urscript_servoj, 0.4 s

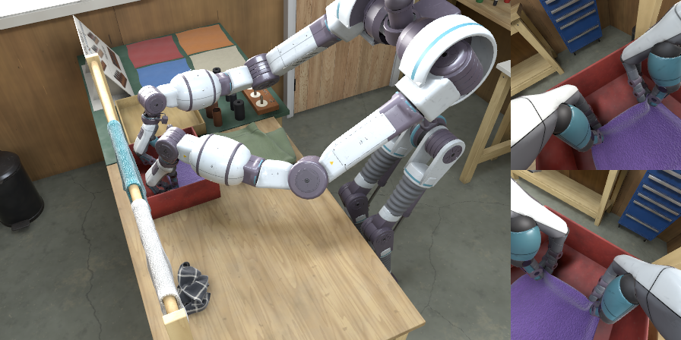R joints 61 28 -26 69 44 -81 8, 821 -298 43, -35 11 -93, 93 13 -34, 1, tips 18 42 154, 29 62 155, 6 63 154. L joints 71 -1 -48 60 29 -79 43, 811 -158 42, -35 -14 -93, -94 5 34, 1, tips 22 -44 154, 27 -66 155, 6 -65 153. Torso joints 495. Base. Camera 868 1005 1221, -22 -67 -71, -94 35 -4
servoj([1.0679, 0.4896, -0.4565, 1.2068, 0.7641, -1.4120, 0.1380]) # right
rq_move(254) # right
set_thumb([0.018, 0.042, 0.154]) # right
set_index([0.029, 0.062, 0.155]) # right
set_middle([0.006, 0.063, 0.154]) # right
servoj([1.2310, -0.0205, -0.8416, 1.0430, 0.5107, -1.3766, 0.7435]) # left
rq_move(253) # left
set_thumb([0.022, -0.044, 0.154]) # left
set_index([0.027, -0.066, 0.155]) # left
set_middle([0.006, -0.065, 0.153]) # left
set_torso([0.495])
set_base([0.000, 0.000, 0.0000])

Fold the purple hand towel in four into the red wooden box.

servoj([1.0734, 0.4871, -0.4574, 1.1996, 0.7633, -1.4117, 0.1360]) # right
rq_move(253) # right
set_thumb([0.022, 0.043, 0.152]) # right
set_index([0.030, 0.074, 0.156]) # right
set_middle([0.006, 0.076, 0.154]) # right
servoj([1.2325, -0.0214, -0.8408, 1.0398, 0.5111, -1.3755, 0.7419]) # left
rq_move(251) # left
set_thumb([0.022, -0.044, 0.152]) # left
set_index([0.030, -0.075, 0.155]) # left
set_middle([0.006, -0.078, 0.154]) # left
set_base([0.000, 0.000, 0.0001])
